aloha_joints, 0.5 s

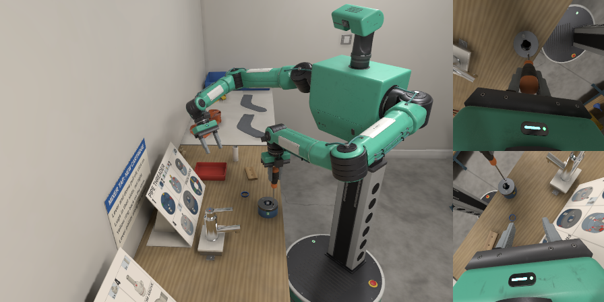R joints 50 74 -55 102 112 -75 -71, 523 -376 1123, 0 58 -82, 100 1 0, 60. L joints 84 5 -101 107 -99 80 -10, 412 -95 1062, 0 0 -100, -92 39 0, 29. Torso joints 821. Base. Camera 1274 736 1899, -51 -69 -51, -79 61 -4
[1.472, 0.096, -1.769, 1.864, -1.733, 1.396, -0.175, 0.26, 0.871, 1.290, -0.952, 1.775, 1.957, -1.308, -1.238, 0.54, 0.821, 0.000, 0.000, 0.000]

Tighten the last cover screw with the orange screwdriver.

[1.468, 0.099, -1.780, 1.855, -1.729, 1.376, -0.348, 0.00, 0.871, 1.287, -0.953, 1.770, 1.958, -1.310, -1.240, 0.54, 0.821, 0.000, 0.000, 0.000]
